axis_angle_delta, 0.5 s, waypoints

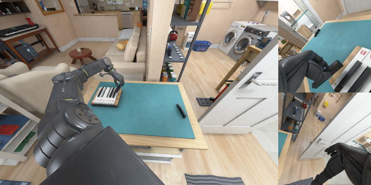R 524 -224 1409, -1 1 -100, 100 0 -1, 81, tips 13 -10 103, 18 89 104, 3 90 105, -11 90 102, -24 88 86. L 428 545 928, -4 6 -100, -44 89 7, 7, tips 13 -27 104, 18 -46 106, 3 -47 105, -10 -47 102, -23 -43 91. Base. Head 42 46. Camera 119 48 1433, 51 47 -72, 67 -75 -1

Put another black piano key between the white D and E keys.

right position: -0.7 0.8 0.4; rotation: -0.74 -0.67 0.07 0.5
left position: -0.5 0.6 -0.1; rotation: -0.76 -0.64 0.05 0.6; gripper: 0.0; thumb: 0.1 -1.1 -0.3; index: -0.1 0.8 -0.3; middle: 0.0 0.3 -0.2; ring: 0.0 0.2 -0.1
base: -1.9 2.0 8.6
